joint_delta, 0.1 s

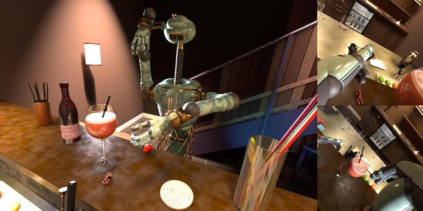R joints 170 7 62 36 -48 -112 27, 311 -108 397, 0 0 -100, 100 0 0, 81, tips 13 -10 103, 18 89 104, 3 90 105. L joints 109 31 72 75 118 19 -97, 561 9 156, 10 -96 -26, -94 -18 29, 0, tips 54 -80 67, 20 -68 88, 4 -71 93. Torso joints 781. Camera 934 243 388, -88 -36 -31, -39 92 5

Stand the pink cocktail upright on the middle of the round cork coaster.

L425459507454508409531500t499499499i499500501m500500500
